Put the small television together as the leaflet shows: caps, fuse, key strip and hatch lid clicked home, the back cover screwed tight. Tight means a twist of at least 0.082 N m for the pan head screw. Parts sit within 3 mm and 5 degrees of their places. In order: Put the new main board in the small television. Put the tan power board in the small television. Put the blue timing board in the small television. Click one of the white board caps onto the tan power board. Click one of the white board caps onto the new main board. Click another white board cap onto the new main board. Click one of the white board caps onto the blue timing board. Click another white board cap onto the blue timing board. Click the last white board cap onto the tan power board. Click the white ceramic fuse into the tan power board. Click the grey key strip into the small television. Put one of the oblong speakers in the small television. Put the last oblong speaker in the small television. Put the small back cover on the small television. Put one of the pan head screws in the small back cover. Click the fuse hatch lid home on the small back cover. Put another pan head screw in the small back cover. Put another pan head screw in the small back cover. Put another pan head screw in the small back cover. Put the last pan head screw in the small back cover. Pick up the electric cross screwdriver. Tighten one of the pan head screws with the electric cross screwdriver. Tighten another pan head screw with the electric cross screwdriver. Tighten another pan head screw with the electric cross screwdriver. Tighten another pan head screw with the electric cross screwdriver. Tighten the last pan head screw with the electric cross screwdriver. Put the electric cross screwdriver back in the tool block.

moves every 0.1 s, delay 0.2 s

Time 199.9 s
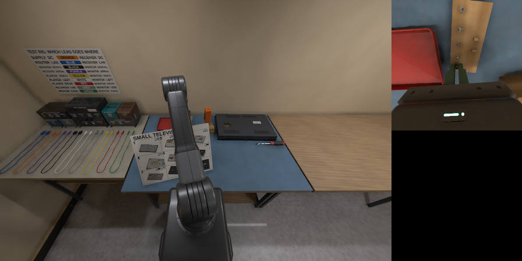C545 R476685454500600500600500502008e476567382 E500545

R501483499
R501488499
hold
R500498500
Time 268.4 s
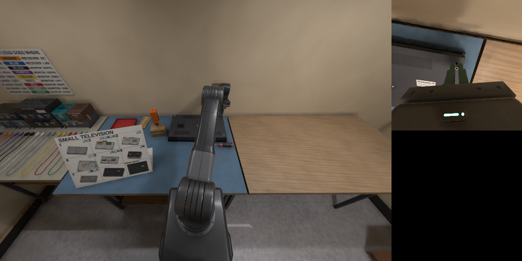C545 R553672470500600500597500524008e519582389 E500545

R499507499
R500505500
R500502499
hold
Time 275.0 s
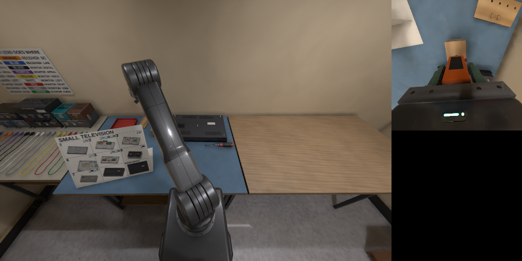C545 R428652433500600500484500599058e455545358 E500545

R501499499500500500460
R501499499500500500490
R501499499500500500490
R501499499500500500490
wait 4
R501493499
R501486499
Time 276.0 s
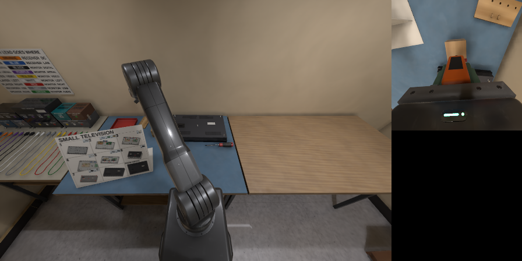C545 R428652433500600500484500599042e455546359 E500545

R501475499
R501466499
R501461499
R501463499
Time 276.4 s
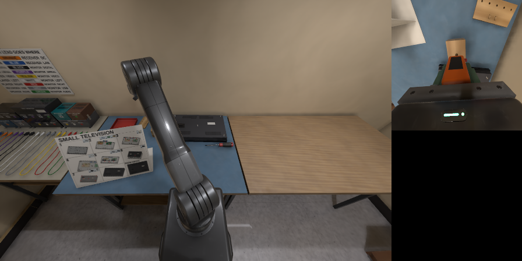C545 R428645433500600500484500599042e456543357 E500545

R501473499
R501483499
R501491499
hold
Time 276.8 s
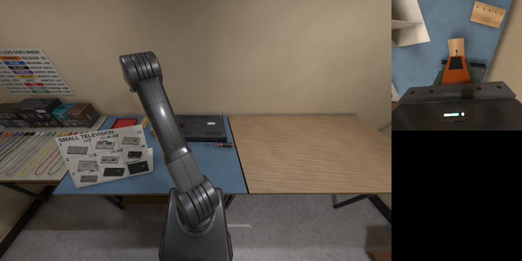C545 R428631433501600500484500599042e458538353 E500545

R501498499
hold
R501498500501501501500
R504499504501504501500
R509499510500508500500
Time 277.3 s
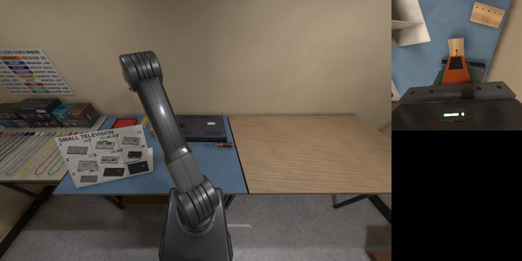C545 R428630433500600500484500599042e459538352 E500545

R516501520500515500500
R522502529500523500500
R528503537500528500500
R530503541500532500500
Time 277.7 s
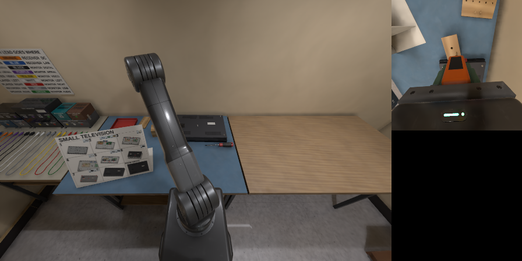C545 R433631440500600500503500600042e460540356 E500545

R531503543501533500500
R531503542501533500500
R529503538501530500500
R525502533501525500500
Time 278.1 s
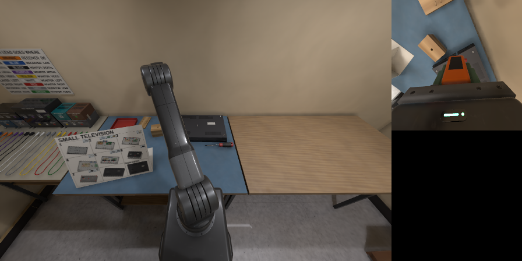C545 R448633461500600500555500583042e465555372 E500545

R517501523500518501500
R511500513500511501500
R505498505501505500500
hold
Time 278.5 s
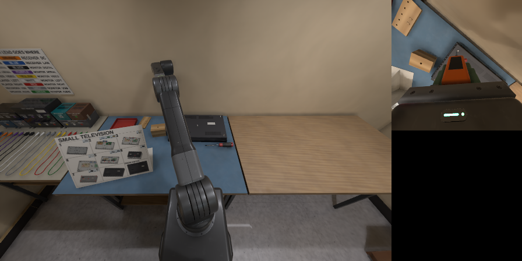C545 R455635472500600500576501565042e468566379 E500545

hold
hold
R501501498
R501504498499500500500
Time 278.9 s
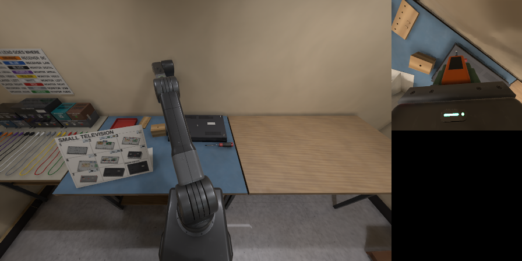C545 R456635473500600501578500563042e468568380 E500545

R500505498
R501506498
R501505498
R501503499
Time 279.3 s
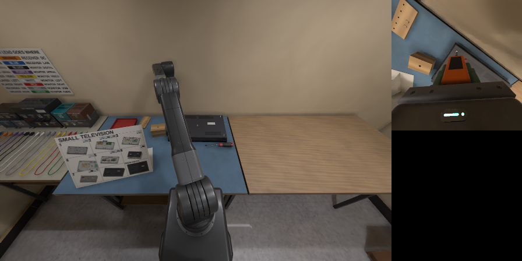C545 R456637472500600500578500563042e468569381 E500545

R501504499
R501504499
R501505499
R501507499
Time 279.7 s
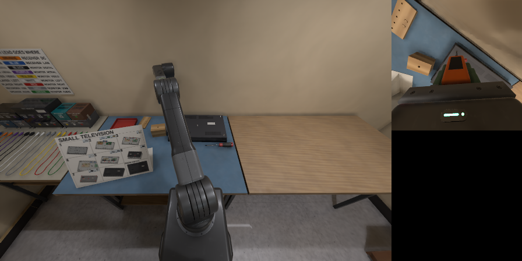C545 R456639473500600500578500563042e468569382 E500545

hold
hold
R500508499
hold
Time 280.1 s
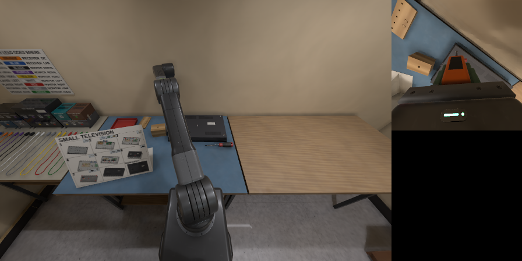C545 R456639473500600500578500563042e468569382 E500545

hold
hold
hold
hold
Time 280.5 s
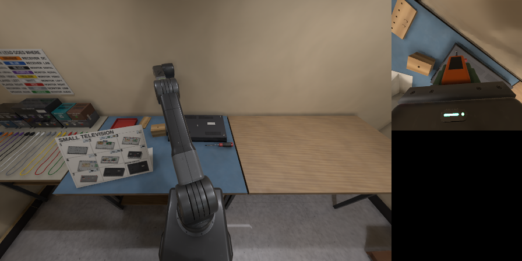C545 R456639473500600500578500563042e468570382 E500545

R501507499
R501507499
hold
R500507499
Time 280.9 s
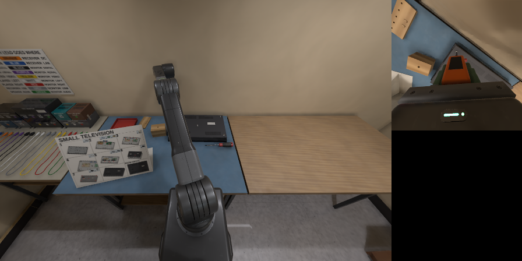C545 R456640473500600500578500563042e468570382 E500545

hold
R500507499
hold
R501507499
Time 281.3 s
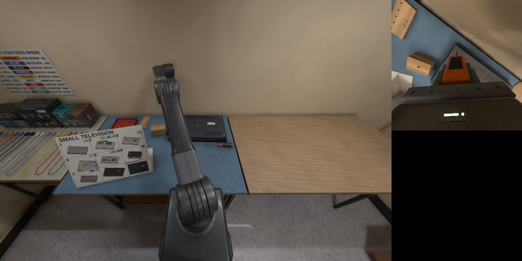C545 R456640473500600500578500563042e468570382 E500545

hold
R501507499
hold
R500507499
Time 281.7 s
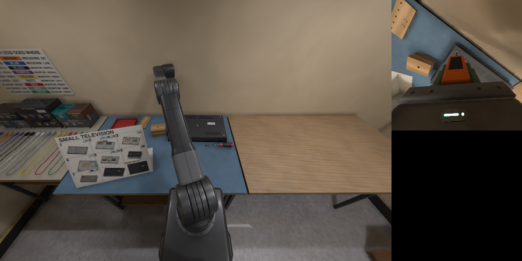C545 R456640473500600500578500563042e468570382 E500545

hold
hold
hold
hold
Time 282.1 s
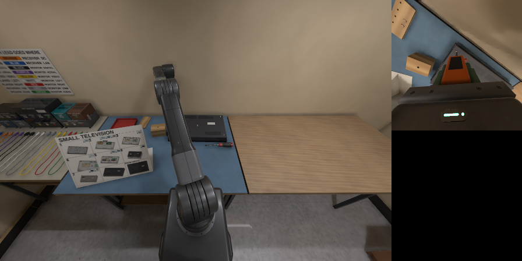C545 R456641473500600499578500563042e468570382 E500545

hold
hold
hold
hold
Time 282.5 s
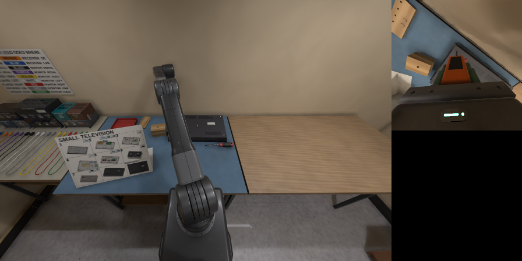C545 R456641473500600500577500564042e468570382 E500545

hold
R501503499501500500500
R501500499501497500500
R501498499
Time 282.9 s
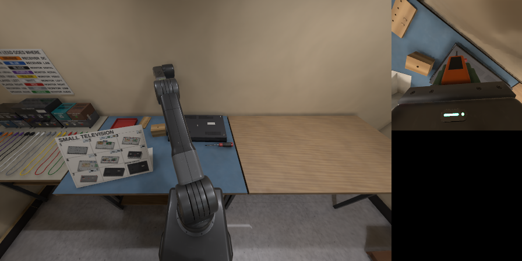C545 R456641473500600500576500565042e468570382 E500545

R501496499500499500500
R501492499
R501488498
R501486498
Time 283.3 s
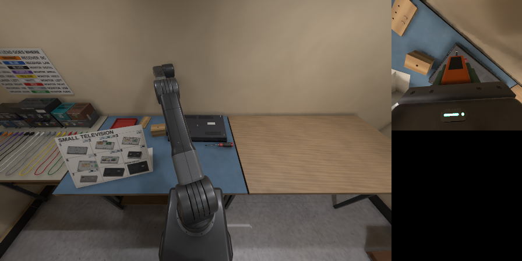C545 R456640472500600499574500567042e468569381 E500545

R503485498
R512482496
R523481492
R540487486
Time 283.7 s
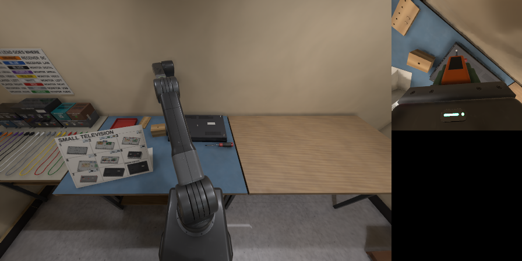C545 R457635472500600500574500567042e469568381 E500545

R554494481
R561497479500501500500
R561498480
R561498485
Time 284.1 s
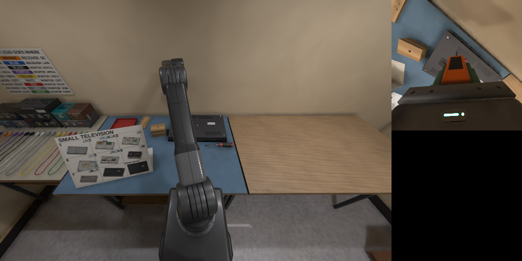C545 R479631465500600500575500566042e481552374 E500545

R562498490
R562499495
R562498501500501500500
R562498508
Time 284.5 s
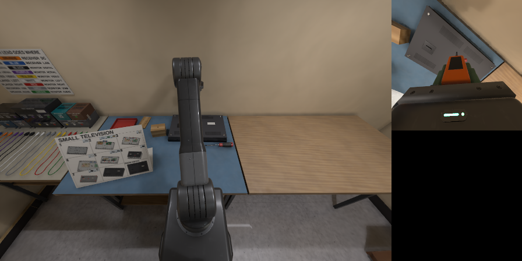C545 R503631460500600500575500566042e491547371 E500545

R561499513
R560499515
R558499516501501499500
R550502513
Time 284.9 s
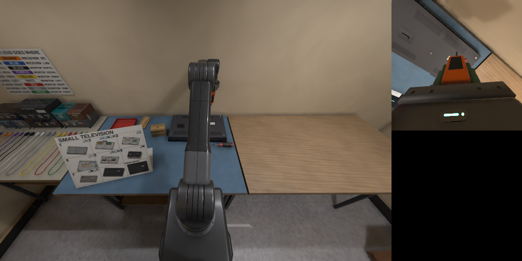C545 R530631464499600499576501566042e504552376 E500545

R539505509
R525507505
R513507501
R504503499
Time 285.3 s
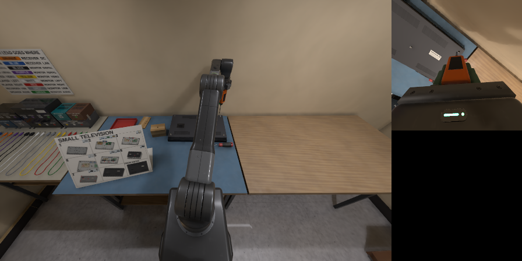C545 R551633469500600500576500565042e516566382 E500545

hold
hold
R499499499
hold
R498501498
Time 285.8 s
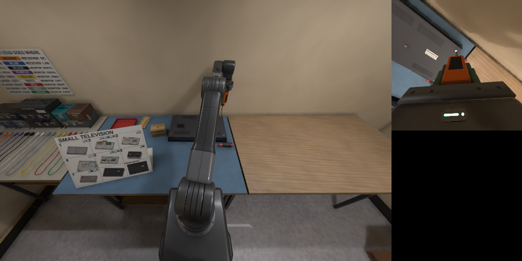C545 R553635470500600500576500565042e518569384 E500545

R497504498
R498505498
R498506498
R499505499
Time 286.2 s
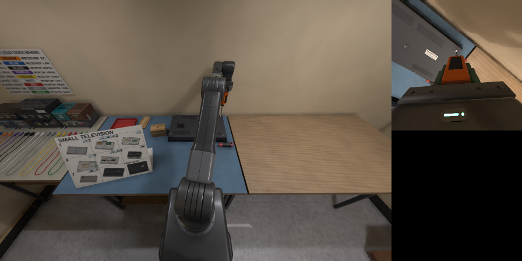C545 R553636470500600500576500565042e518569384 E500545

R499504499
R499504498
R499504499500500500500
R499506499
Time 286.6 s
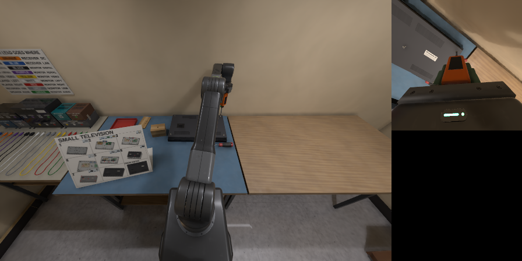C545 R552639469500600500576500565042e518569384 E500545

R499507499
R499508499
hold
hold
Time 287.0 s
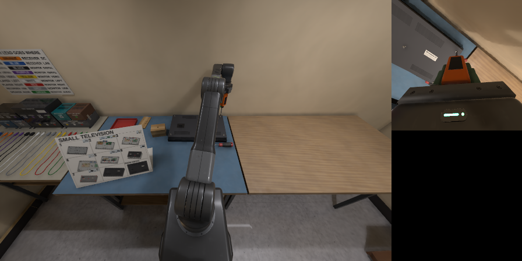C545 R553639470500600500576500565042e518569385 E500545

hold
R499508499
hold
R499508499
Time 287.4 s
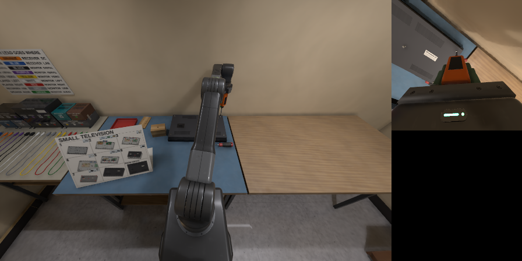C545 R552639470500600500576500565042e518570385 E500545

hold
hold
R499508499
hold
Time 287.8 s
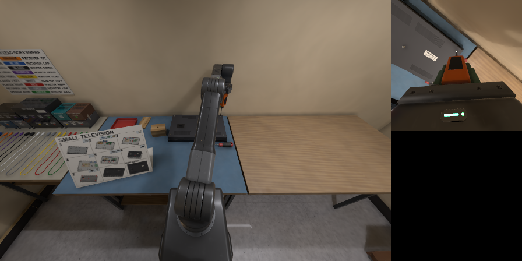C545 R552640470501600500576500565042e518570385 E500545

hold
hold
R500507499
hold
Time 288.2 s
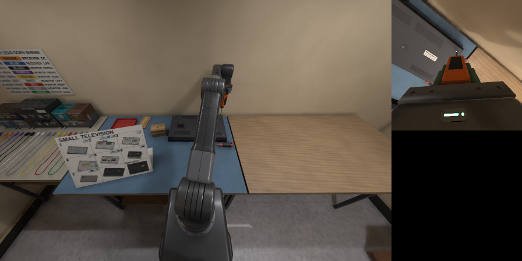C545 R552640470501600500576500565042e518570385 E500545

R499507499
R499507499
R499507499
hold
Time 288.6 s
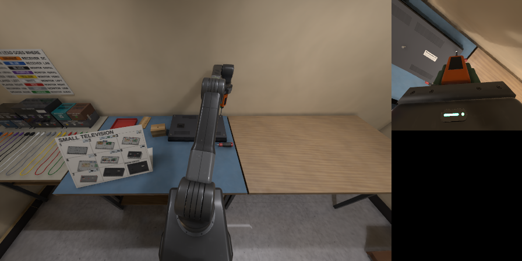C545 R553640470500600500576500565042e518570385 E500545

hold
R499506499
hold
hold
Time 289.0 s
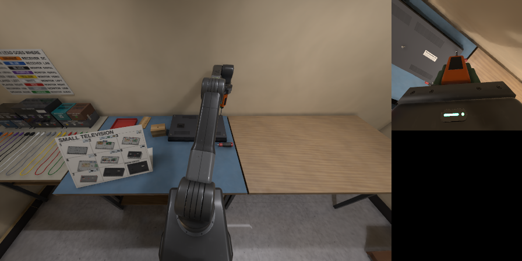C545 R552641470500600500576500565042e518570385 E500545

hold
hold
hold
hold
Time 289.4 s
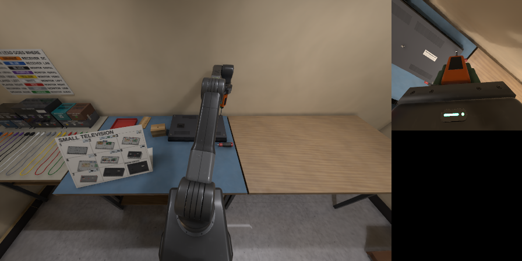C545 R552641470500600500575500566042e518570385 E500545

R499503499500500500500
R499501499500497500500
R500499499
R500497499
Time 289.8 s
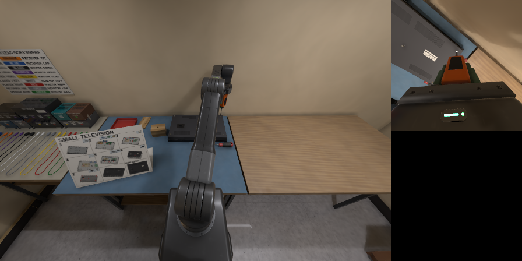C545 R552641470501600500574500567042e518570385 E500545

R499493499
R499488498501499500500
R499484498
R500485496
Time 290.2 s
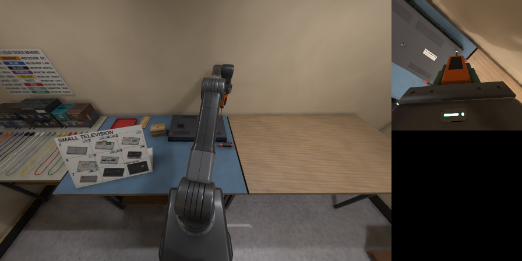C545 R552640469500600499573500568042e518570384 E500545

R499484490
R499483481500501500500
R499489463
R499497448
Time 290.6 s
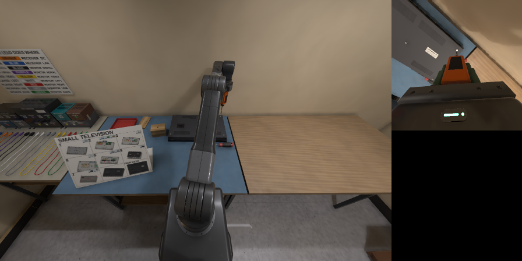C545 R552634468500600500572500569042e517565382 E500545

R498501440500501500500
R498502440
R498503441499501500500
R498502442
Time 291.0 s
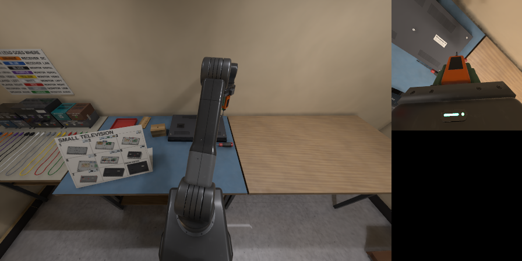C545 R552633448500600501573499568042e516544367 E500545

R498502449499501500500
R499501458
R499500472
R499499483
